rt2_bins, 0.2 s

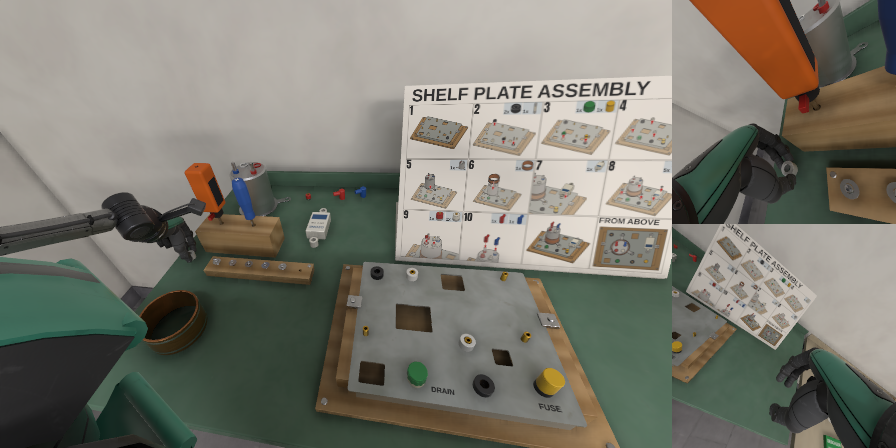R 431 -332 332, 0 0 -100, 94 34 0, 31, tips 15 24 124, 24 70 126, 6 70 125, -10 40 66, -22 39 59. L 311 644 30, 1 0 -100, -59 -81 -1, 14, tips 15 -32 124, 24 -62 125, 6 -60 125, -10 -41 58, -21 -41 53. Base. Head 34 33. Camera 135 51 492, 61 47 -64, 56 -83 -8

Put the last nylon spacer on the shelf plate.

0 128 128 128 128 128 128 172 128 128 128 128 128 128 128 128 128 128 128 128 128 128 128 129 116 141 128 128 110 254 128 127 128 128 129 127 128 129 127 128 128 127 128 127 127 128 128 128 128 128
